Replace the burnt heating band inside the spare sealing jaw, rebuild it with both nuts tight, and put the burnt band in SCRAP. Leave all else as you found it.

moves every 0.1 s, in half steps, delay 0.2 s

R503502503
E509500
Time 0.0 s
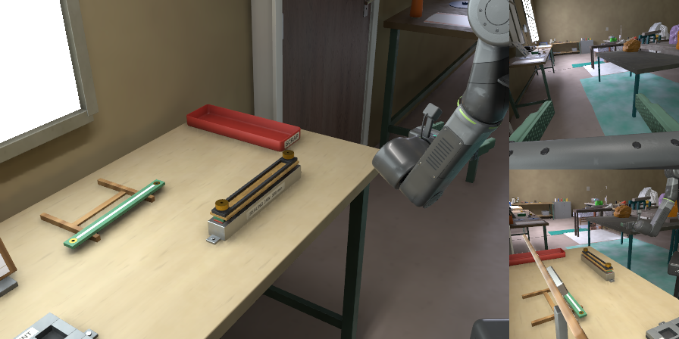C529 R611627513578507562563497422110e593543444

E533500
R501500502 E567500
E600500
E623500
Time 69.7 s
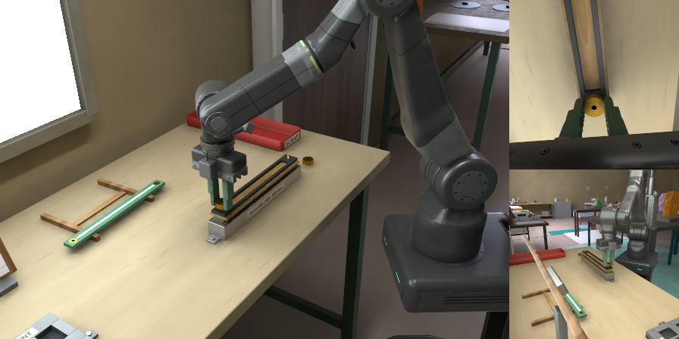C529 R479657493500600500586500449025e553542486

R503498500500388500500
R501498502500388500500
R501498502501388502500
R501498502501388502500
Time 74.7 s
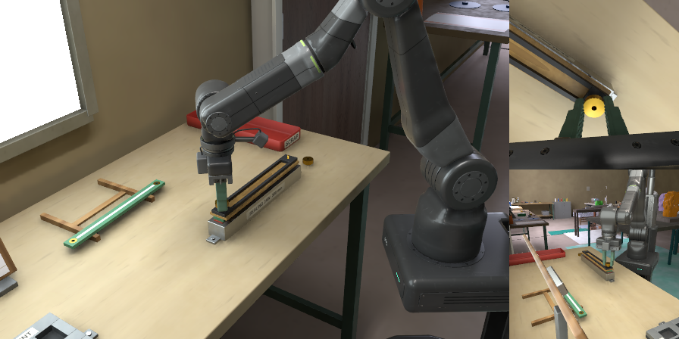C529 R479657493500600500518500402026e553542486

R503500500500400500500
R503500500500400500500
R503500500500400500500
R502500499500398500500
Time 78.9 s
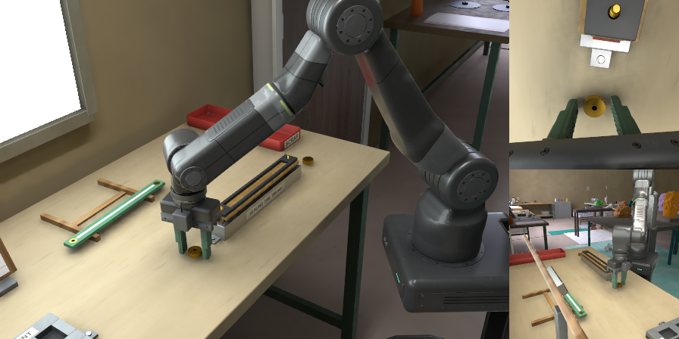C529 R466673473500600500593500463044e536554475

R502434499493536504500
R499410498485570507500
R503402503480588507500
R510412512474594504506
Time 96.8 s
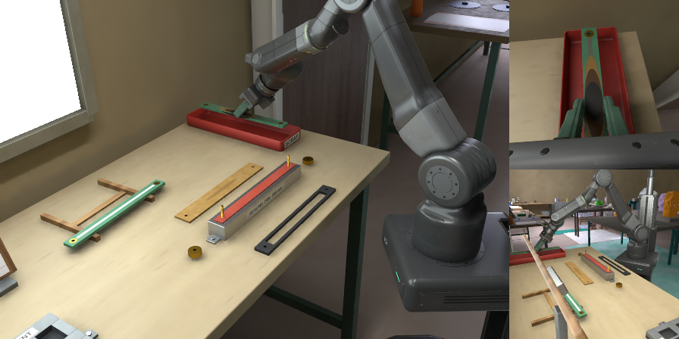C529 R486661622444574538556500583027e555555541

R502522499500500500513
R502510499
hold
hold
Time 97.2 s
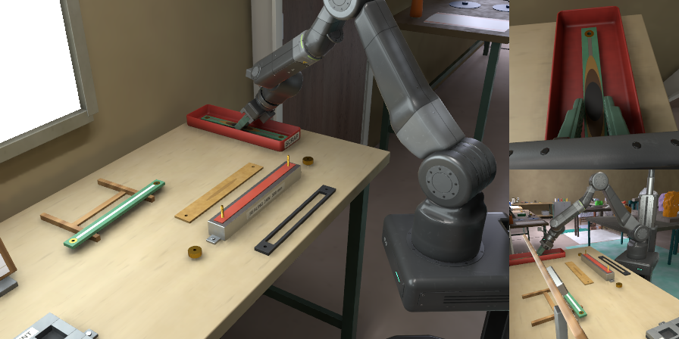C529 R486671622445574538556500583027e552559545

hold
hold
R502480499
R502456499
R500424494500498500500
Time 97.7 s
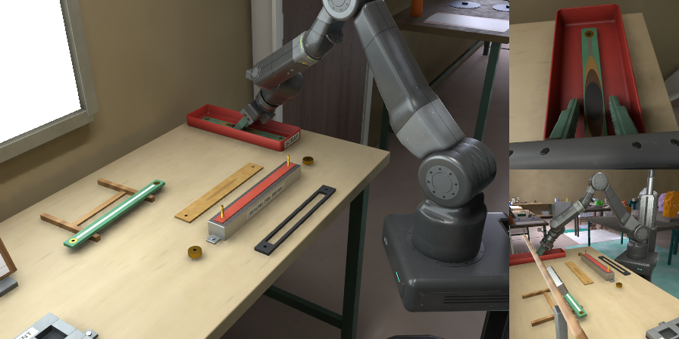C529 R486671622445574538556500583040e552559545

R496406485500496500504
R475418458500486503500
R455446428500472503500
R442472410500464503500
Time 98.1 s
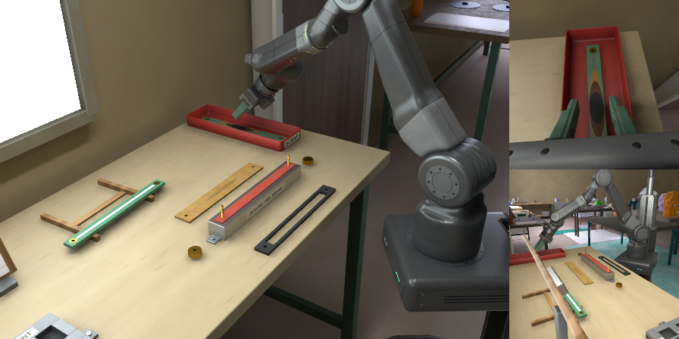C529 R486657621444574537555500584040e556552539

R438488403498462504500
R437498398498462504500
R437498398498462504500
R439498400498462504500
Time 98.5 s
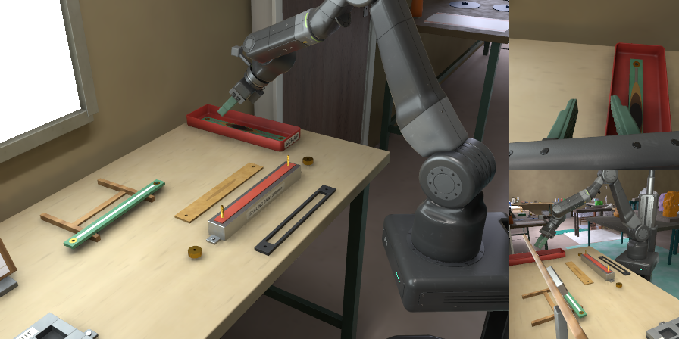C529 R474649604435573522534501594044e557549532

R439498400498460504500
R440498399498460504500
R442498397498462504500
R443498399500462506500
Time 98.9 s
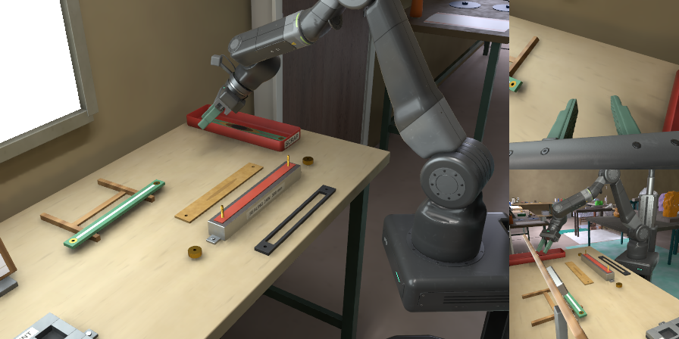C529 R460649582430571502506503600044e553549528

R443498399500462506500
R441496400498462504500
R443498399500462503500
R444498400500462503500
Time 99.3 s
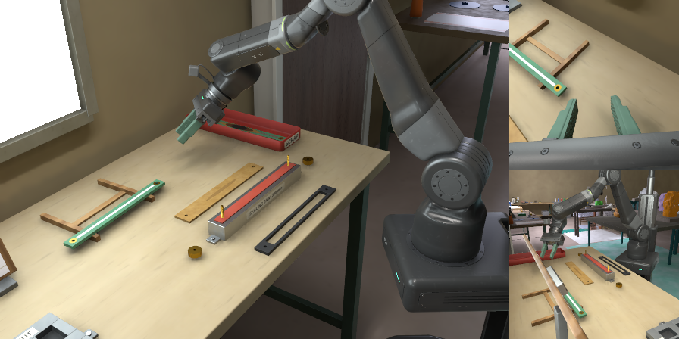C529 R447649560430569482477503597044e547551524

R446498399498462504500
R447496401498462504500
R447498401498462504500
R446498402498462504500
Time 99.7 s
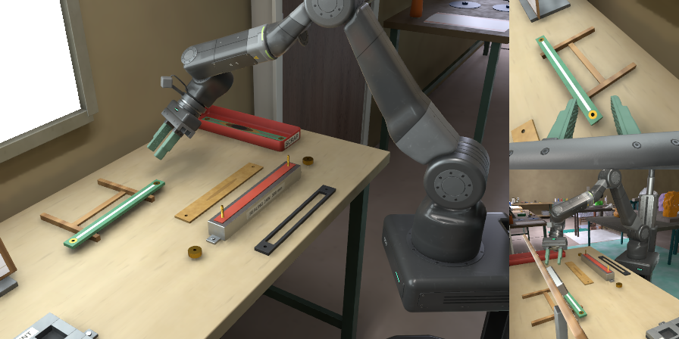C529 R434649539437568462451502587044e538556520

R446498402498462504500
R447498403500462506500
R452500410498464504500
R464512430498474504500
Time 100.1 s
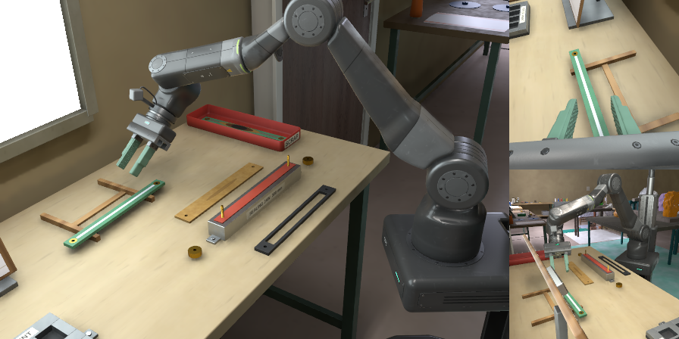C529 R422649518449566445428502569044e527564515

R478522456500484503500
R492514481498492501500
R499504493
hold
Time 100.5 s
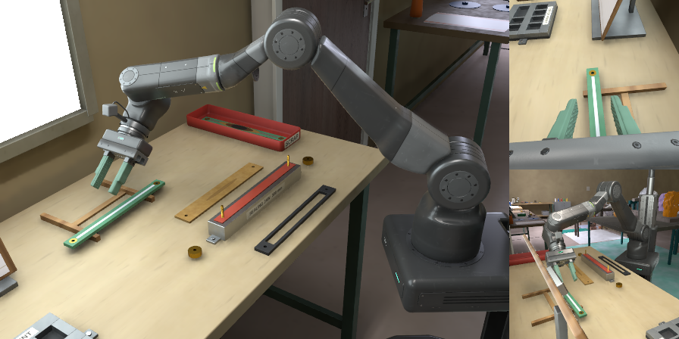C529 R414652502459565435415500553044e518573511

R503498500
hold
hold
R503526500
R501552502
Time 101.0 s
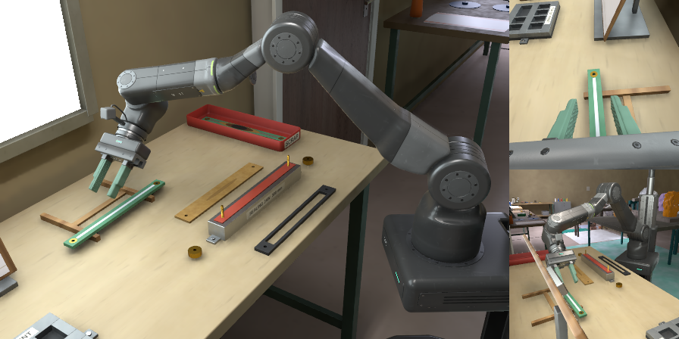C529 R413653502460564434415500552044e517574511

R501564502
R503558500
R503544500
R503526500
